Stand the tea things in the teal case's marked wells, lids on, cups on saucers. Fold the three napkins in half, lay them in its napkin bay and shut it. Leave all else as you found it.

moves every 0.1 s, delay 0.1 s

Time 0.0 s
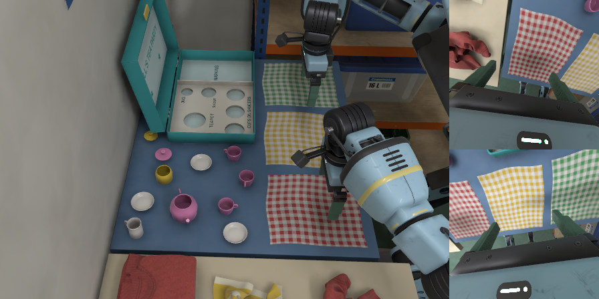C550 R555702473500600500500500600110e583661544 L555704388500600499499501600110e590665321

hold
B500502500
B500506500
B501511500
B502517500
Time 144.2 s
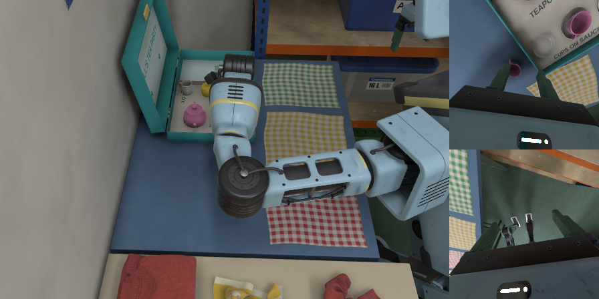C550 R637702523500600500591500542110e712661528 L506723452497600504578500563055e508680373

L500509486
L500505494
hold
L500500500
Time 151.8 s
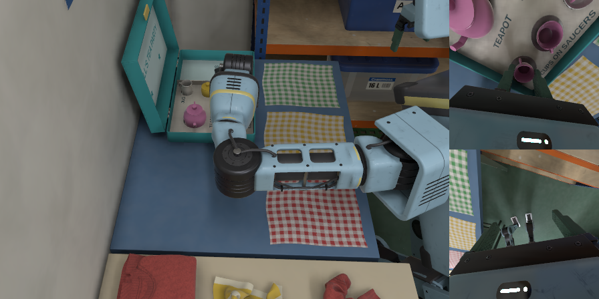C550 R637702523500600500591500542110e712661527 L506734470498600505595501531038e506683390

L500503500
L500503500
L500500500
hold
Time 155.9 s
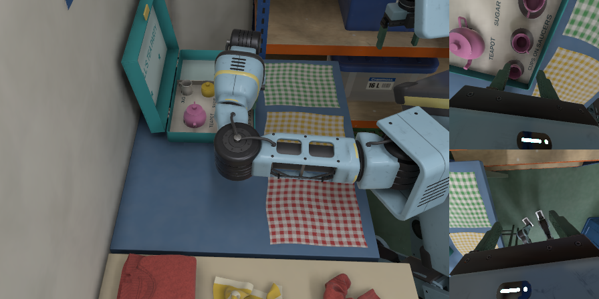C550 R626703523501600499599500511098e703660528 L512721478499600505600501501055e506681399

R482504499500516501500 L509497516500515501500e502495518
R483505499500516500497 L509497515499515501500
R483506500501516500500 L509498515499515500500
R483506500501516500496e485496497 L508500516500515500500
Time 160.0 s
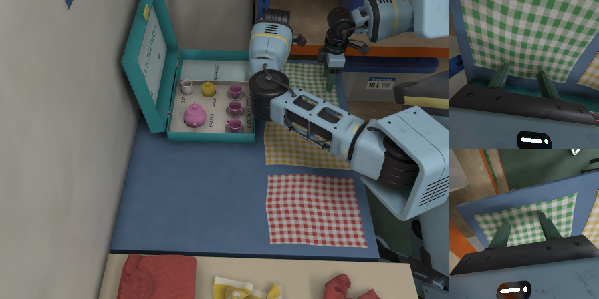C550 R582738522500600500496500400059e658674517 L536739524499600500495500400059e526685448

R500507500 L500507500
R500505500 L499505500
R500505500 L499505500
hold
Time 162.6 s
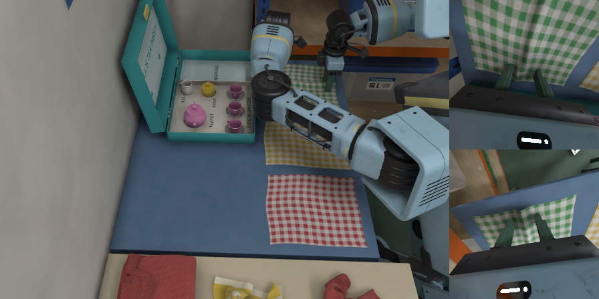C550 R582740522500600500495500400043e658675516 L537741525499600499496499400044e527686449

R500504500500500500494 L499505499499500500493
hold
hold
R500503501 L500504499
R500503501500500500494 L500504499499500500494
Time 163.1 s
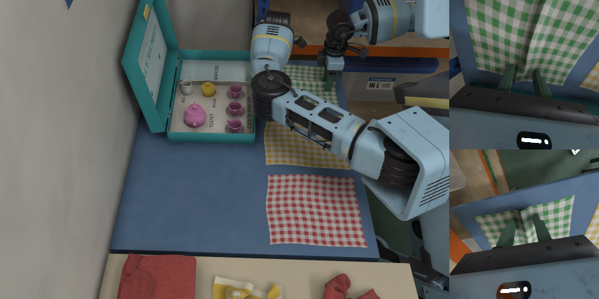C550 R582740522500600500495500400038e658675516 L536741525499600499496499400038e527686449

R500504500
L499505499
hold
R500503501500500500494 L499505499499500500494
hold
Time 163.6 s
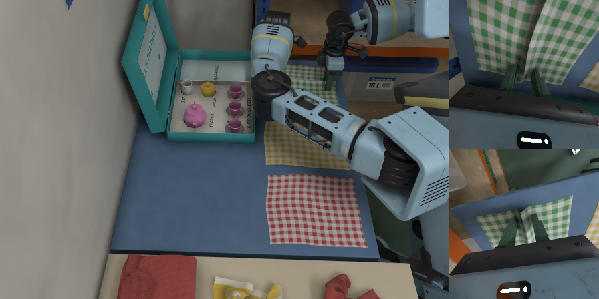C550 R582740522500600500495500400032e658675517 L537741525499600499496499400033e527687449

R500504501
hold
R500504501500500499494 L499504499499500500493
hold
R500504500500500500500 L499505499
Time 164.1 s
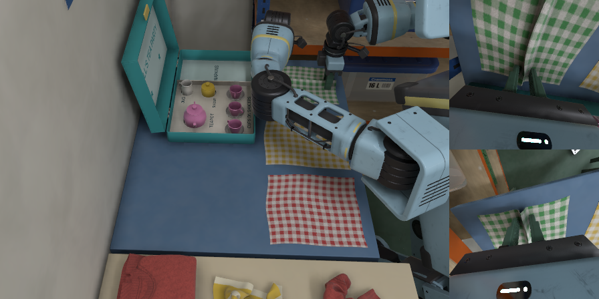C550 R582740522500600500495500400022e657675516 L536741525499600499496499400021e527687449

hold
R500503501500500500494 L499505499499500500494
hold
R500504501
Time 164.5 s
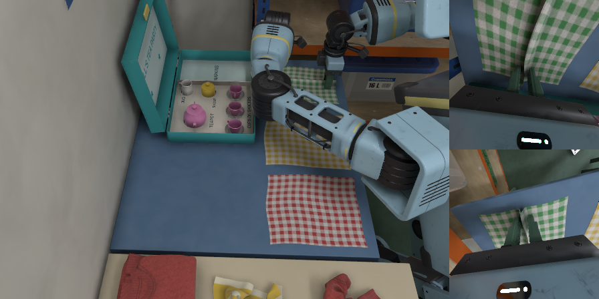C550 R582740522500600500495500400016e658675516 L536741525499600499496499400016e527687449

hold
R500504501500500500494 L500504498499500501494
hold
L499505499499500500500
hold
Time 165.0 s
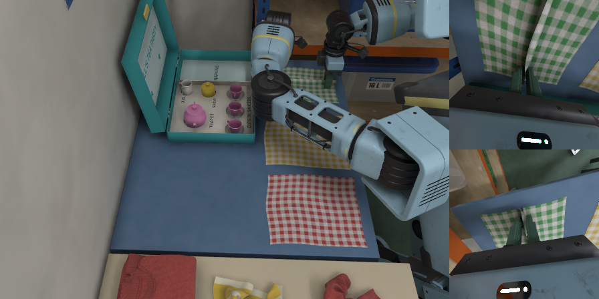C550 R582740522500600500495500400011e658675516 L537741525498600499496499400011e527686449

R500503500500500500496 L499505499499500500497
hold
R500504501
hold
R500504501500500500495 L499504499499500500495
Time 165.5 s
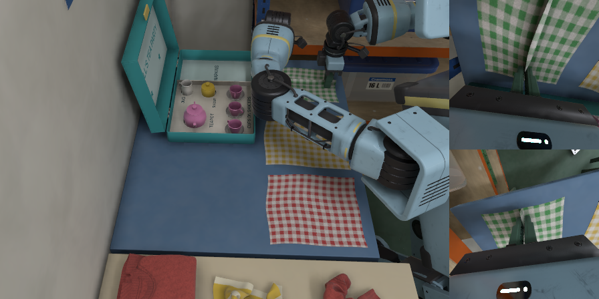C550 R582740522500600500495500400005e658675516 L537741525499600499496499400006e527687449

hold
L499505499
R500503501
hold
R500504501
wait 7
R500499501 L500500499
R500493501 L500494499
R500486500 L499486500
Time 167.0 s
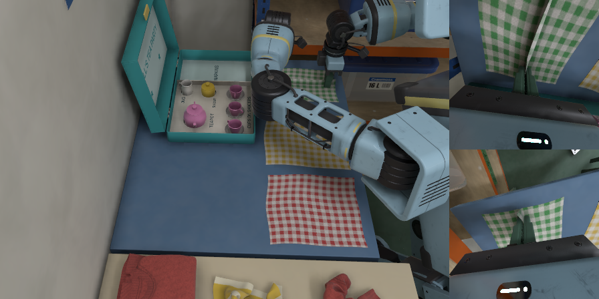C550 R582740522500600500495500400002e658675517 L537740525499600498496498400002e527686449

R500481499 L500480500
R500479500 L500479500
R500479501 L500479501
R500479501 L500479501
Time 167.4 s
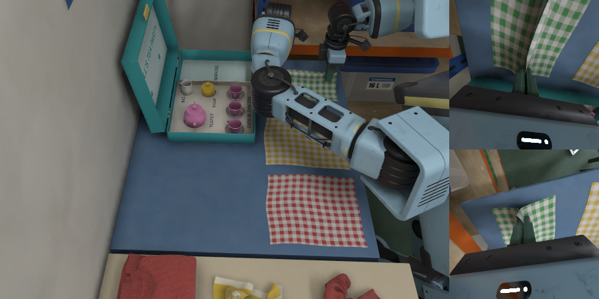C550 R581733522500600500495500400002e658671516 L536733524499600498496498400002e527683449

R500479500 L500479500
R500479500 L501480500
R500480500 L501479501
R499480500 L500479500
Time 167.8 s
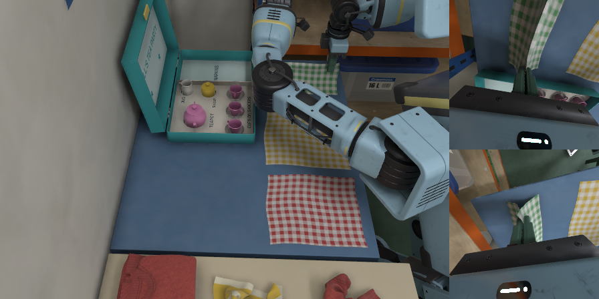C550 R582724522500600500495500400002e658666516 L536724525499600498496498400002e528679450

R499480500 L500479500e502487501
R500479500500500499500 L500480500e502486500
R500479500 L500480500
R500482500 L500482500
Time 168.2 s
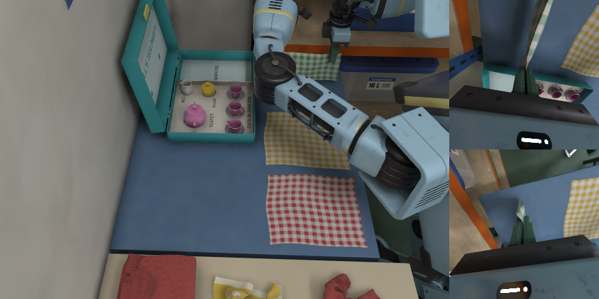C550 R581715522500600500495500400002e658662514 L537715525499600498496498400002e529674451

R499484500 L500484501
R500488500 L500488501
R500491500 L500491500
R500495500 L500495500
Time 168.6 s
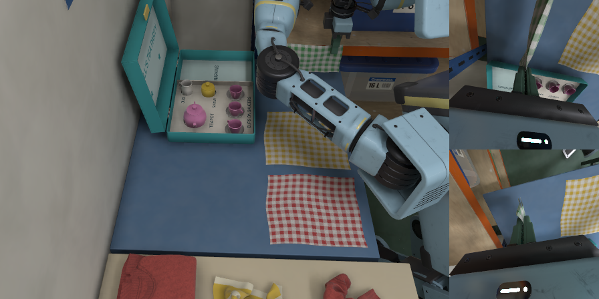C550 R581707522500600500495500400002e657659513 L537708525499600498496498400002e530670451

hold
L500500500
hold
hold
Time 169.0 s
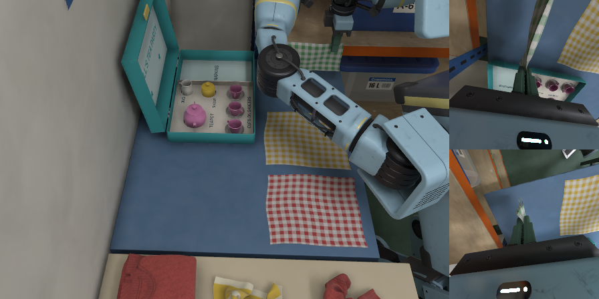C550 R581706522500600500495500400002e657658513 L537707525499600498496498400002e530670451

hold
hold
hold
hold
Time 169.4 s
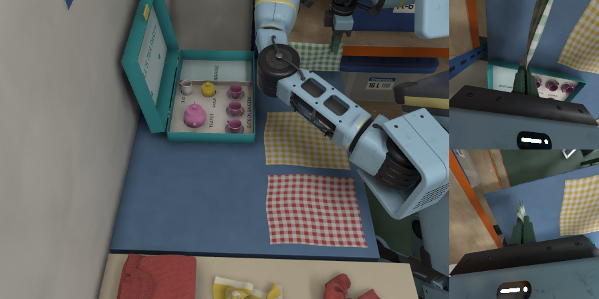C550 R581706522500600500495500400002e657658513 L537707525499600498496498400002e530670451

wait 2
R500495500 L500495500
R500490500 L500490500
R500488500 L500488500
R500490500 L500490500
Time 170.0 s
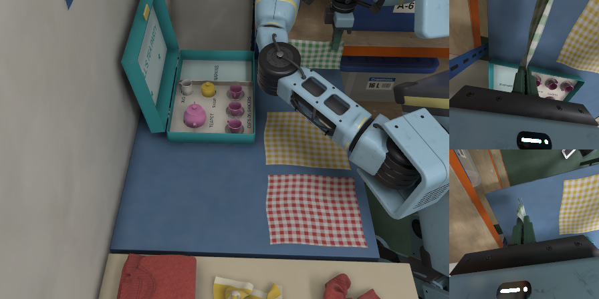C550 R581703522500600500495500400002e657657512 L537704525499600498496498400002e531669452

R500494500 L500494500
hold
hold
B501500501
B506500510
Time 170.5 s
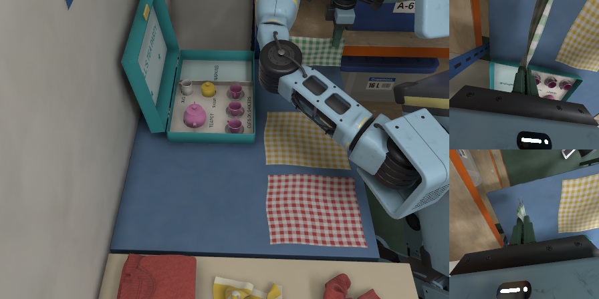C550 R581701522500600500496500400002e657656512 L537702525499600498496498400002e531667452

B517500526
B528500543
B537500556
B541500563
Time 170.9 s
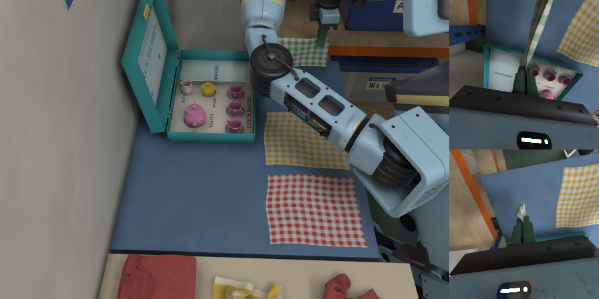C550 R567701522500600500505500400002e646656517 L522702521499600498505498400002e525667449

B542500564
B538501558
B531501547
R500499499 L501499499 B521500532
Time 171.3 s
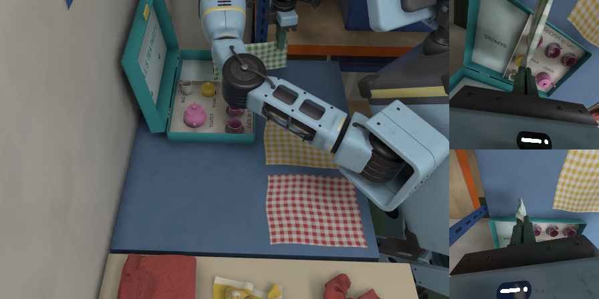C550 R537702520501600500523499403002e616656529 L493702510500600498523498403002e510667439

R501498499500500501500 B509500515
hold
hold
hold
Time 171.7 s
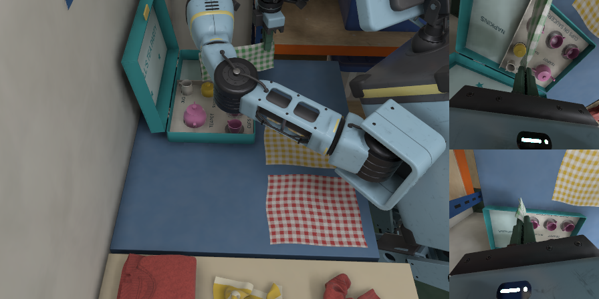C550 R531701518500600500527500404002e606656532 L488702506500600498527498404002e505667435

L499501501500499500500
hold
hold
hold
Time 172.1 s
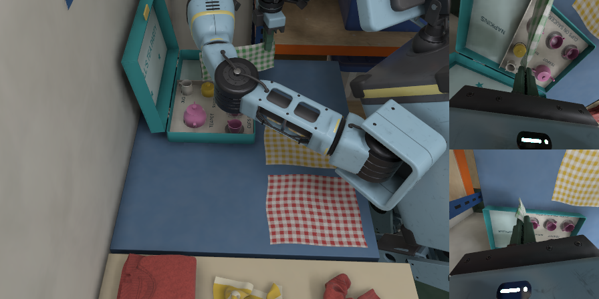C550 R531701518500600500527500404002e606656532 L488702506500600498528498404002e506667435

hold
hold
hold
hold
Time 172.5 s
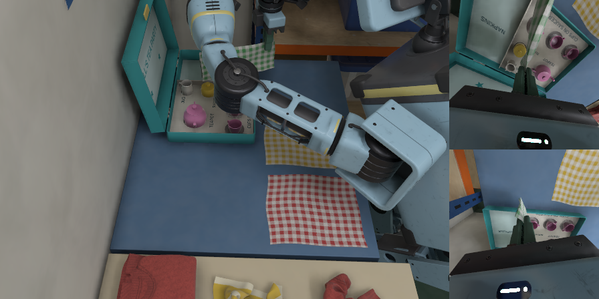C550 R531701518500600500527500404002e606656532 L488702506500600498528498404002e505667436

hold
hold
hold
hold
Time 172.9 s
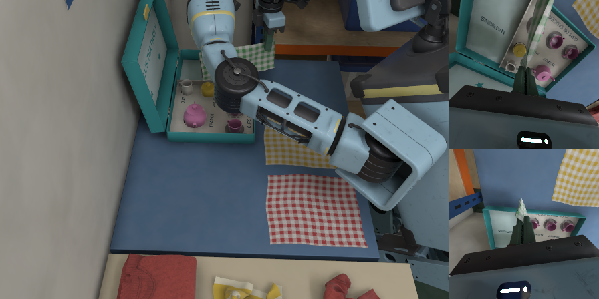C550 R531701518500600500527500404002e606656532 L488702506500600498528498404002e505667436

hold
hold
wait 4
Re499504501
Re497510502
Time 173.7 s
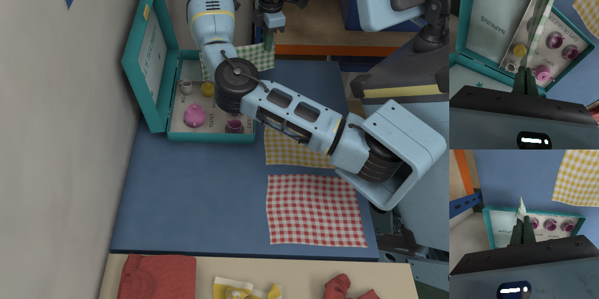C550 R531701518500600500527500404002e606656532 L488702506500600498528498404002e505667436

Re498513503
Re496515502
Re497515502
R499500501501501501500 L499500502501501501500
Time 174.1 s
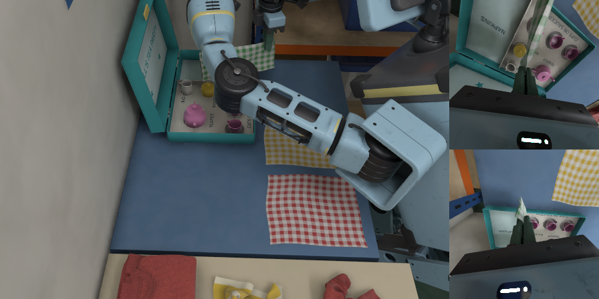C550 R531701518500600500527500404002e605661533 L488702506500600498528498404002e505668436

R497500502502504502500 L497499505503504502500
R495501505504505503500 L494501508504505504500
R493501507506504504500 L492500512506504506500
R492501510507504505500 L491501516508504507500
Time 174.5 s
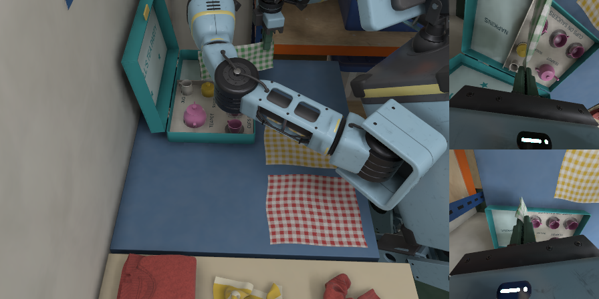C550 R530701519497600503522503403002e605663533 L486702508496600501524502403002e505667435

R491501511508504506500 L489501519510505507500
R490502513509504506500 L488502520510505507500
R490503514510504506500 L489502521510504507500
R491503514510504505500 L490503522511504506500
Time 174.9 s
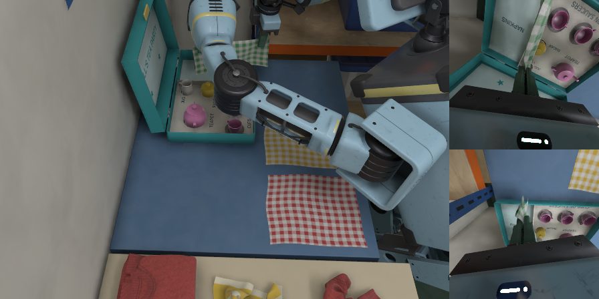C550 R526702524490598515516516403002e605662533 L482702516487598515516517403002e505669435

R491503515510504505500 L490503523511504506500
R490504515509504505500 L490503523511504505500
R491504516509504504500 L490503523511504505500
R491504517510504504500 L490503523511503504500
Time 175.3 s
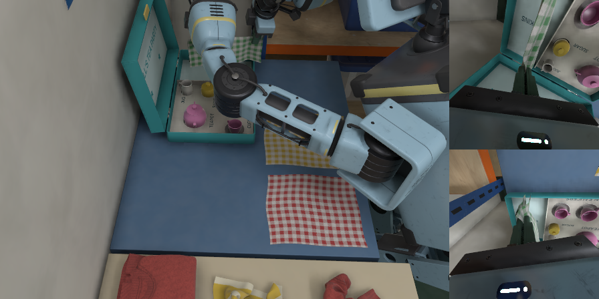C550 R522704530484594530508531405002e605662532 L478704526480593531509533406002e505672436

R491504517511503504500 L491504524510503504500
R491504517510503503500 L492505525510503504500
R491505519510503502500e495508495 L491505526511503503500
R492506519510503502500e495511496 L492505525510503502500e505506509
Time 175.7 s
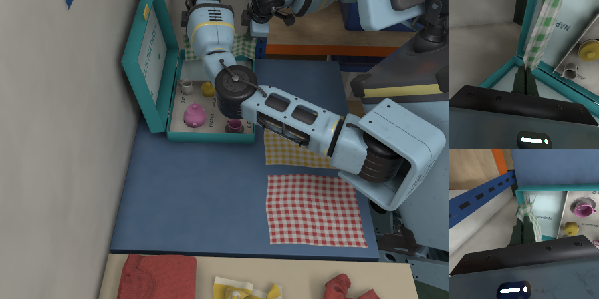C550 R518705538482588544501545411002e603662530 L474706536477586546502547412002e506675439

R494506516508502502500 L493505522508503502500
R495504513507502501500 L495502518507502502500
R496503510505501501500 L497503513505501501500
R498502506503500501500 L497502507503500501500
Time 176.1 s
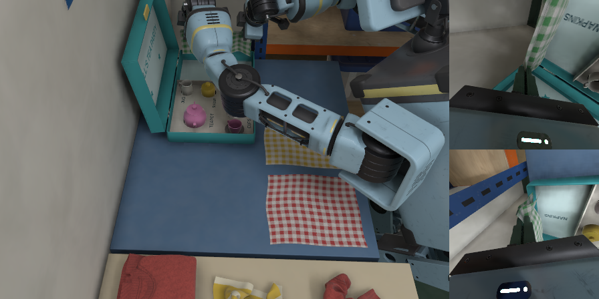C550 R515708545482581556497556417002e601666528 L471708546477579557497558419002e509678443

R500501503 L499501503
hold
hold
hold
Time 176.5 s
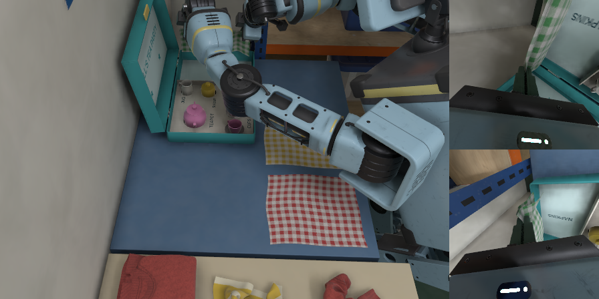C550 R515708547481579558496558419002e601666528 L470708548477577559497560420002e510679444

hold
hold
hold
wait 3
R500502499500501500500 L500503499
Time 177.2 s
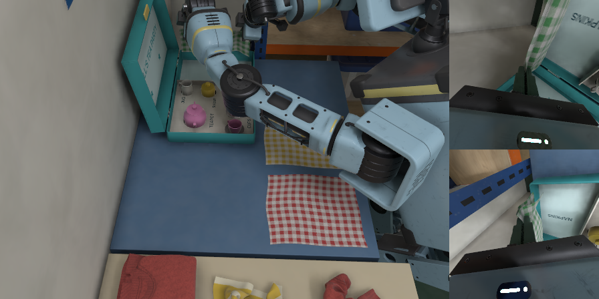C550 R515708547481580558496558419002e601666528 L470708548477577559497560420002e510679444

R500505497 L500506498500501500500
R501508497 L500509497
R501510498 L501510498501500499500
R501512501 L501512501
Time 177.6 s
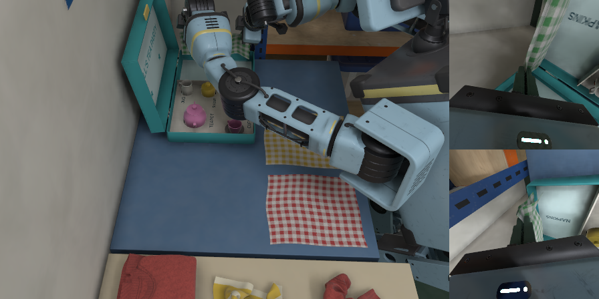C550 R515711546482580558496558419002e600667528 L470711547477577559496560420002e509680443

R500513503 L500513503
R500514505 L500513506
R501514506 L500513507
R501512505 L500513505
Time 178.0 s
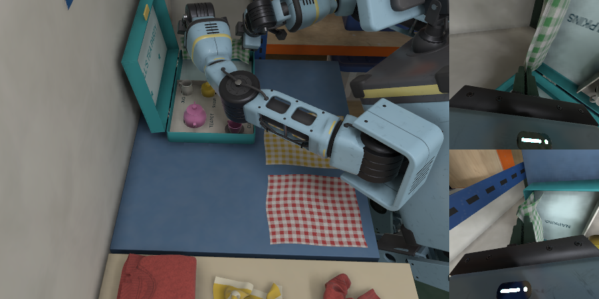C550 R515717547482580558496558419002e601670529 L470717549478577560497561421002e509683444

R500512501 L500512501499500501500
R500511494498500500500 L499511494497500501500
R500509488496500500500 L499510488496500500500
R499508486495500500500 L499509485495500500500
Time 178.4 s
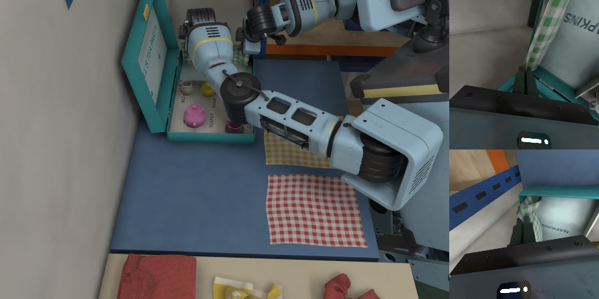C550 R515722547482581556496556418002e601673530 L470722548477579557496558419002e510685445

R499509486495500500500 L500510486495500500500
R500510487496500500500 L500511488494500500500
R500511488496500500500 L499511488494500500500
R499511488495500500500 L500510489494500500500
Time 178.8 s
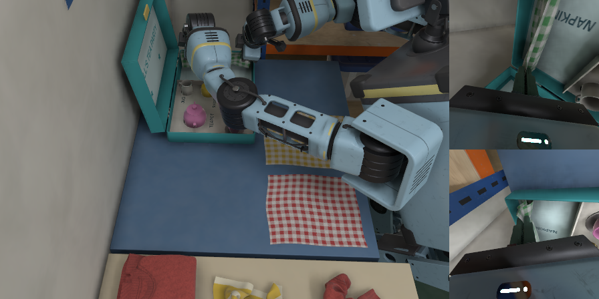C550 R515726541482584551495551414002e600675529 L470726542477583551496552414002e508686442

R499511489494500500500 L500511489495500500500
R500512489494500500500 L499512489495500500500e498500496
R500512490495500501500 L499513489495500500500e498500498
R500511491496500501500 L500512491495500500500e499500499
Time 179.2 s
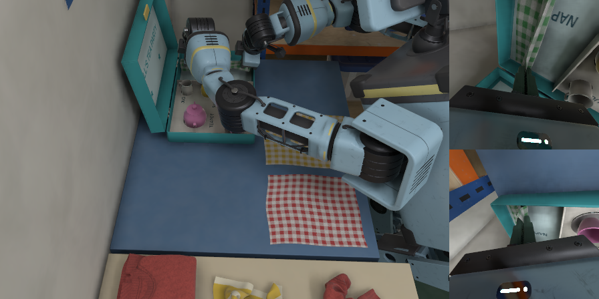C550 R514731536482588543495543410002e600678528 L470731537477587544496545411002e507687440

R500512491497500500500 L500512491495500500500
R500512492497500500500 L499510492495500500500
R500509493497500500500 L499509494496500500500
R500507496 L500508496497500501500
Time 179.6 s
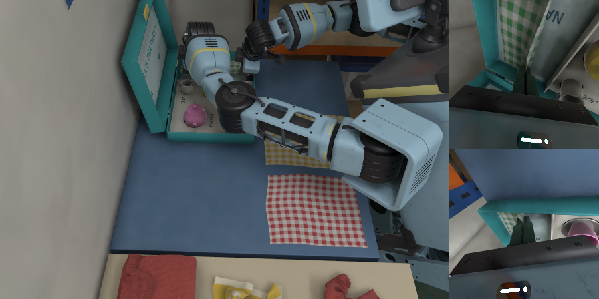C550 R514736532481590539495539408002e599680528 L470736534477590538496538408002e507687439

R500505497498500500500 L500506497498500501500
R500503498 L500503498
hold
hold
